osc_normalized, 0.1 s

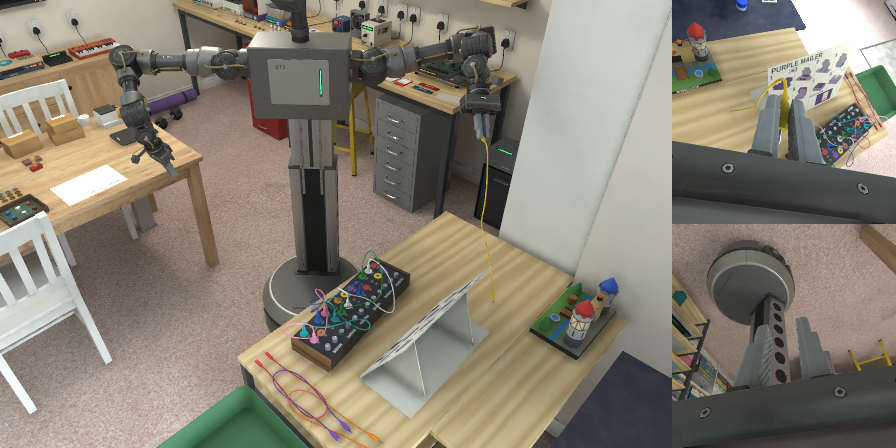R 218 -510 1036, -24 20 -95, -62 -79 -1, 24. L 470 597 1367, 78 8 -62, 22 -96 15, 10. Base. Camera 1872 293 2115, -78 -8 -62, -9 100 -2

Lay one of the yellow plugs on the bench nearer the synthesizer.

[0.000, 0.000, 0.000, 0.000, 0.000, 0.000, 0.57, -0.014, -0.026, 0.000, -0.101, -0.038, 0.044, 1.00, 0.000, 0.000, 0.000]
